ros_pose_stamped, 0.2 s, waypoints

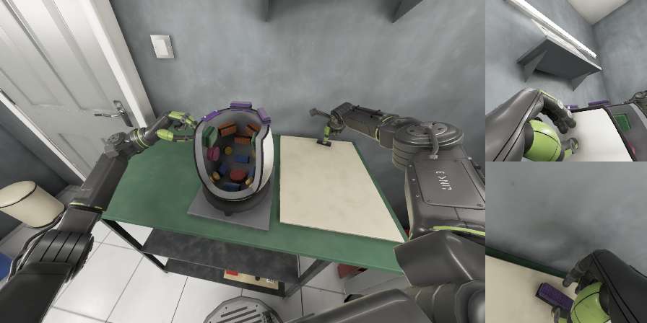R 645 -579 42, 6 -5 -100, 73 -68 8, 18, tips 15 24 124, 15 69 125, 6 44 74, -10 40 66, -21 39 59. L 548 20 232, -27 -91 -32, -32 40 -86, 12, tips 15 -33 125, 24 -60 125, 6 -60 125, -10 -40 66, -21 -39 59. Base. Camera 105 -22 500, 71 -18 -68, -24 -97 0
right_pose: {position: {x: 0.6446, y: -0.5787, z: 0.0417}, orientation: {x: 0.916, y: 0.400, z: 0.015, w: 0.035}}
right_gripper: {position: 0.0176}
right_thumb: {thumb_x: 0.0150, thumb_y: 0.0240, thumb_z: 0.1242}
right_index: {index_x: 0.0149, index_y: 0.0695, index_z: 0.1253}
right_middle: {middle_x: 0.0064, middle_y: 0.0438, middle_z: 0.0744}
right_ring: {ring_x: -0.0096, ring_y: 0.0405, ring_z: 0.0663}
right_little: {little_x: -0.0212, little_y: 0.0391, little_z: 0.0594}
left_pose: {position: {x: 0.5477, y: 0.0202, z: 0.2322}, orientation: {x: 0.057, y: -0.810, z: 0.546, w: 0.206}}
left_gripper: {position: 0.0121}
left_thumb: {thumb_x: 0.0146, thumb_y: -0.0331, thumb_z: 0.1245}
left_index: {index_x: 0.0240, index_y: -0.0604, index_z: 0.1254}
left_middle: {middle_x: 0.0065, middle_y: -0.0600, middle_z: 0.1253}
left_ring: {ring_x: -0.0096, ring_y: -0.0402, ring_z: 0.0664}
left_little: {little_x: -0.0215, little_y: -0.0394, little_z: 0.0593}
base: {forward: 0.0000, left: 0.0000, turn_left: 0.000}

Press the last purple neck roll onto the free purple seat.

right_pose: {position: {x: 0.6447, y: -0.5789, z: 0.0316}, orientation: {x: 0.915, y: 0.401, z: 0.013, w: 0.038}}
right_gripper: {position: 0.0139}
right_thumb: {thumb_x: 0.0155, thumb_y: 0.0280, thumb_z: 0.1237}
right_index: {index_x: 0.0154, index_y: 0.0655, index_z: 0.1248}
right_middle: {middle_x: 0.0063, middle_y: 0.0439, middle_z: 0.0742}
right_ring: {ring_x: -0.0097, ring_y: 0.0400, ring_z: 0.0658}
right_little: {little_x: -0.0206, little_y: 0.0386, little_z: 0.0594}
left_pose: {position: {x: 0.5478, y: 0.0201, z: 0.2321}, orientation: {x: 0.057, y: -0.810, z: 0.546, w: 0.206}}
left_gripper: {position: 0.0120}
left_thumb: {thumb_x: 0.0146, thumb_y: -0.0333, thumb_z: 0.1245}
left_index: {index_x: 0.0239, index_y: -0.0603, index_z: 0.1253}
left_middle: {middle_x: 0.0065, middle_y: -0.0602, middle_z: 0.1254}
left_ring: {ring_x: -0.0096, ring_y: -0.0403, ring_z: 0.0667}
left_little: {little_x: -0.0214, little_y: -0.0391, little_z: 0.0594}
base: {forward: 0.0000, left: 0.0001, turn_left: 0.000}
